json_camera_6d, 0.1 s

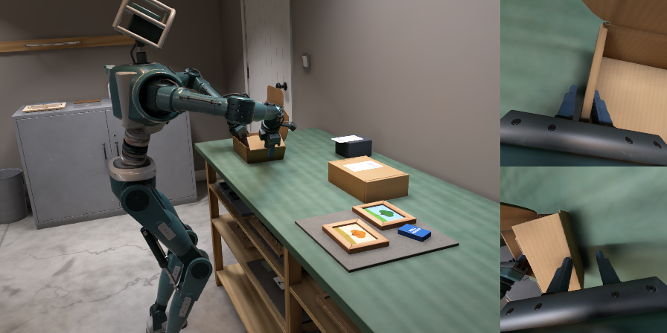R 77 -70 1806, -5 65 76, 27 74 -61, 42. L -5 -109 2105, 48 72 50, 30 40 -87, 25. Base. Camera 560, -5 -95 -30
{"right": {"position": [0.077, -0.070, 1.806], "rotation": [0.962, -0.178, 0.208, 0.270, 0.743, -0.613], "gripper": 0.042}, "left": {"position": [-0.005, -0.109, 2.105], "rotation": [0.825, -0.564, 0.027, 0.301, 0.399, -0.867], "gripper": 0.025}, "base": [0.000, 0.000, 0.000]}

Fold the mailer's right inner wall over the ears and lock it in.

{"right": {"position": [0.071, -0.088, 1.834], "rotation": [0.954, -0.254, 0.159, 0.299, 0.761, -0.576], "gripper": 0.042}, "left": {"position": [-0.003, -0.096, 2.111], "rotation": [0.816, -0.577, 0.024, 0.316, 0.411, -0.855], "gripper": 0.024}, "base": [0.000, 0.000, 0.000]}
